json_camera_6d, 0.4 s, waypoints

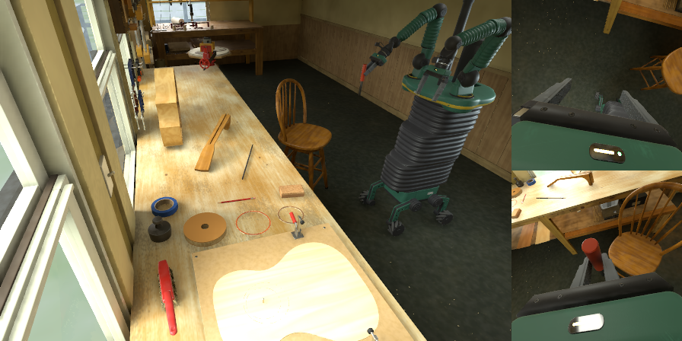R 730 -654 2078, -68 70 22, -28 -52 80, 25. L 903 -399 1637, -24 85 47, -27 -52 81, 110. Base. Camera 895, 0 -84 -55
{"right": {"position": [0.730, -0.654, 2.078], "rotation": [-0.678, -0.486, -0.551, -0.278, -0.524, 0.805], "gripper": 0.025}, "left": {"position": [0.903, -0.399, 1.637], "rotation": [-0.930, -0.068, -0.360, -0.274, -0.524, 0.806], "gripper": 0.110}, "base": [0.000, 0.000, 0.000]}

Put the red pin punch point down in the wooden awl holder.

{"right": {"position": [0.729, -0.653, 2.077], "rotation": [-0.678, -0.485, -0.552, -0.278, -0.526, 0.804], "gripper": 0.000}, "left": {"position": [0.902, -0.398, 1.637], "rotation": [-0.931, -0.067, -0.360, -0.274, -0.526, 0.805], "gripper": 0.110}, "base": [-0.005, -0.004, 0.000]}
